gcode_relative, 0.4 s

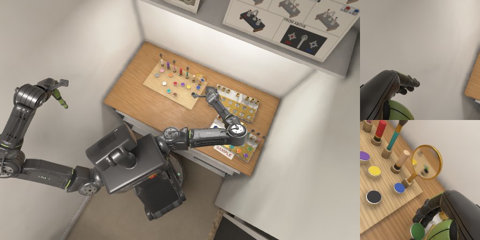R 253 -595 70, 1 0 -100, 82 -57 1, 23, tips 15 28 124, 23 66 125, 6 67 125, -10 41 56, -22 42 52. L 400 128 535, 0 0 -100, -100 0 0, 96, tips 15 12 123, 21 -106 124, 4 -106 125, -13 -107 122, -28 -104 102. Base. Camera -180 -152 1304, 28 -15 -95, -48 -88 0

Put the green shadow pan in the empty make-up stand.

T1 G91 G1 X-66.6 Y-69.2 Z-0.5 A0.0 B0.1 C-5.6 S8.8
T1 M100 (ring) -0.9 1.7 -0.4
T1 M100 (little) -0.4 0.3 -1.2
T2 G91 G1 X-0.3 Y0.1 Z0.1
